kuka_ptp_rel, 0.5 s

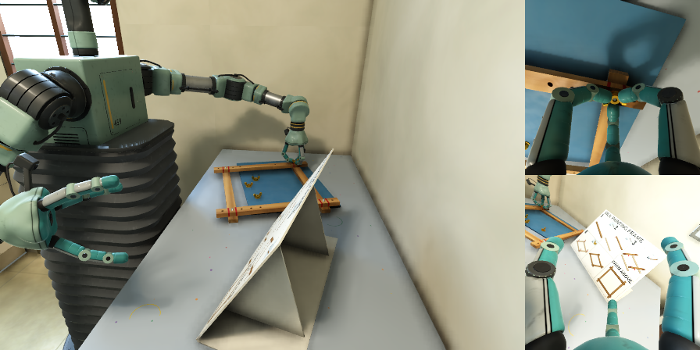R joints -36 27 64 132 -82 71 -155, 294 -395 244, 86 50 -7, 50 -86 -4, 142, tips 0 -82 147, 71 41 147, -71 41 147. L joints 82 40 -97 55 -115 91 46, 606 390 37, 0 0 -100, 53 85 0, 13, tips 0 18 131, 11 -3 131, -13 -6 133. Torso joints 382. Base. Camera 583 -795 500, -9 91 -41, 99 11 1

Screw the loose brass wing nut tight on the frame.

L: PTP_REL {A1 1.65, A2 0.22, A3 -3.92, A4 0.77, A5 3.22, A6 -2.47, A7 -47.48}
L: GRIP(0.0)
